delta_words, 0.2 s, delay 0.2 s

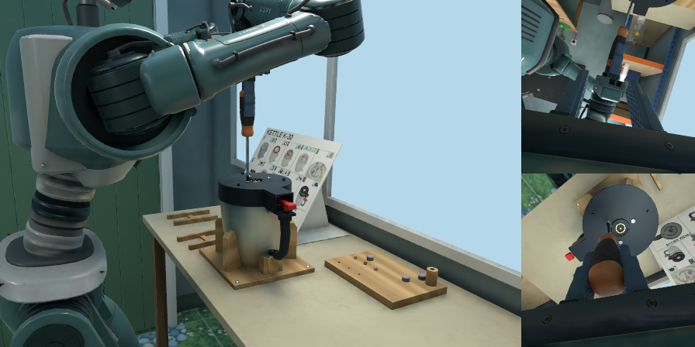R -26 65 937, 0 100 1, -14 -1 99, 29. L -101 -23 1105, 24 46 -85, 95 8 31, 46. Base. Camera 1207, 0 21 98, 100 -1 0

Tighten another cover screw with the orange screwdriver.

R right 1 cw 13 close 28 L right 1 tipaway 0 B500500500
